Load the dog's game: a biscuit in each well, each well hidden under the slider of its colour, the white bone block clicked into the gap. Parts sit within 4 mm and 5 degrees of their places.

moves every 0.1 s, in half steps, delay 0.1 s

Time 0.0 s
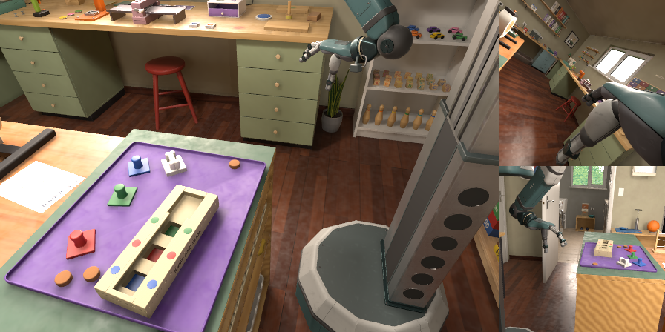C540 R551600471465588532443453567096t515488623i521606624m504606625e545504483

hold
B500500502
B500500507
B500500514
B500500521
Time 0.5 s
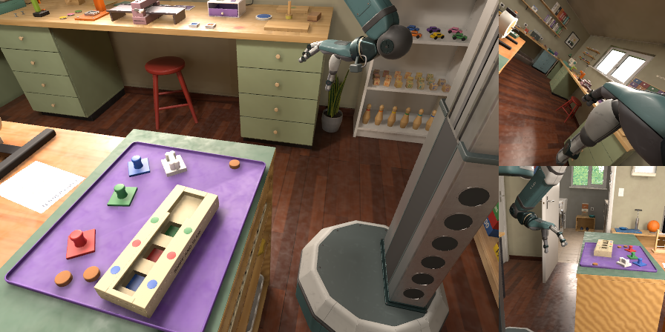C540 R550600470465588531441453566096t515488623i521606624m504606625e544504481

B500500528
B500500535
B500500541
R500500498 B500500547
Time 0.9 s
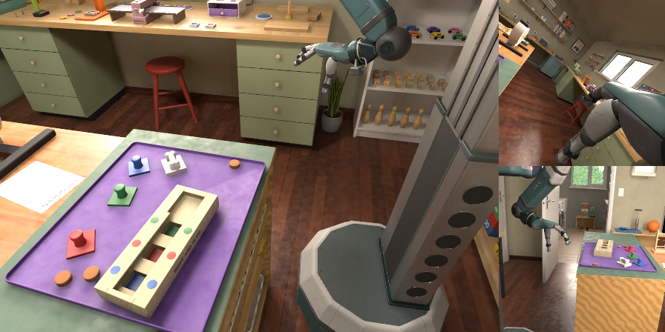C540 R544600461461588527434453559096t515488623i521606624m504606625e538504474

B500500553
B500500559
B500500563
B500500568
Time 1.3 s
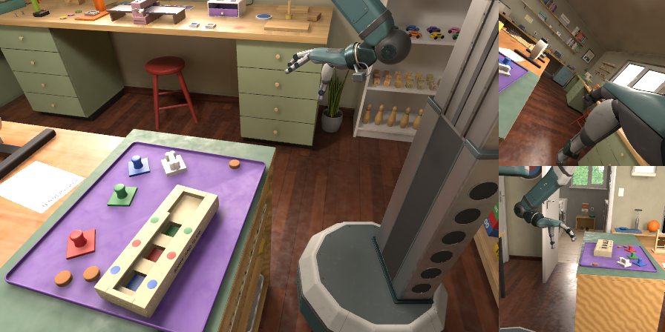C540 R539600450458588521426453548096t515488623i521606624m504606625e530504460

B500500572
B500500576
B500500579
B500500582
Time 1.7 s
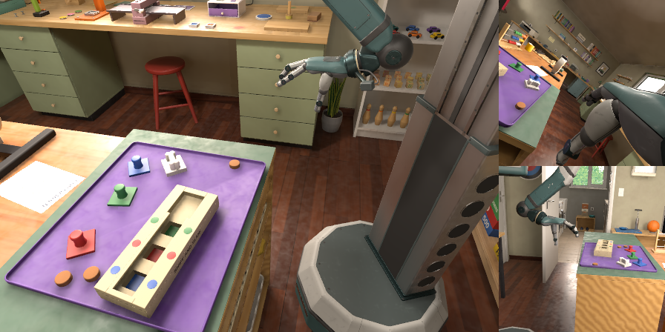C540 R533600429454588510416453528096t515488623i521606624m504606625e523504440

B500500584
B500500585
B500500586
B500500587
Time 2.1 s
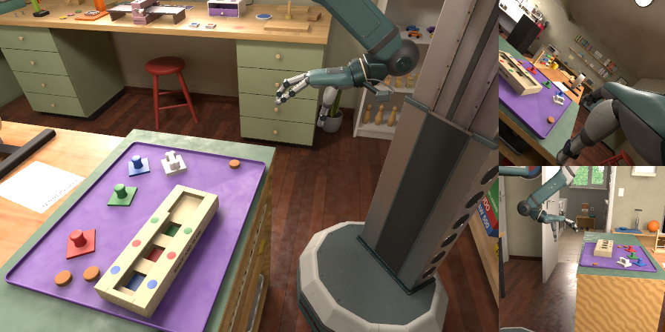C540 R533600411453588499412453509096t515488623i521606624m504606625e521504416

B500500587
B500500587
B500500585
B500500583
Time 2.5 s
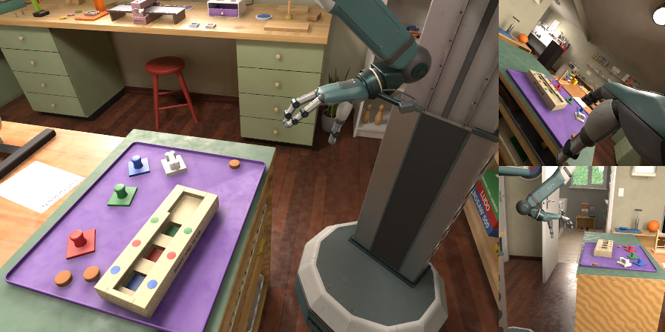C540 R538600387455588486413453484096t515488623i521606624m504606625e524504391

B500500581
B500500578
B500500574
B500500570
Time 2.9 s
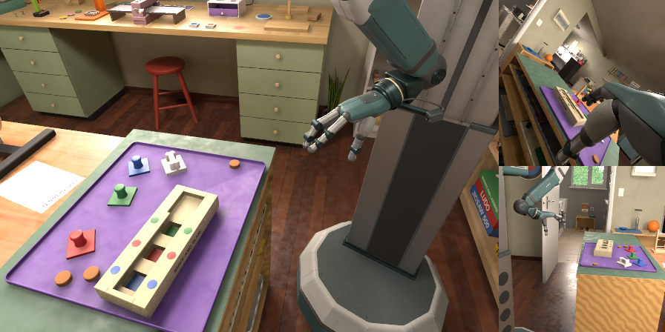C540 R546600372459588477418453467096t515488623i521606624m504606625e533504371

B500500566
B500500561
B500500555
B500500550
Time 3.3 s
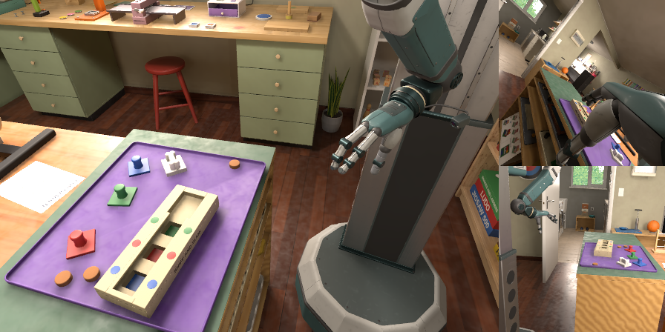C540 R556600360463588470426453452096t515488623i521606624m504606625e543504356

B500500543
B500500537
B500500531
B500500524
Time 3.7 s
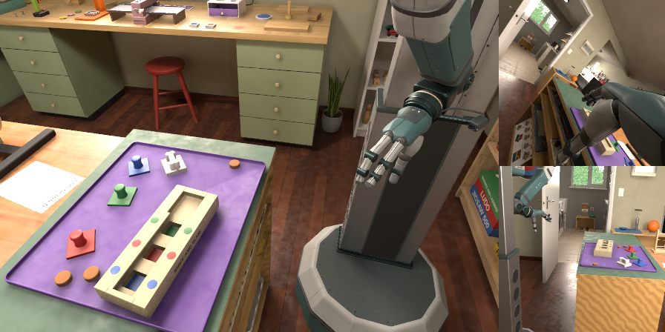C540 R564600353467588466432453444096t515488623i521606624m504606625e551504348

B500500517
R498500501 B500500510
B502500502
B509500491
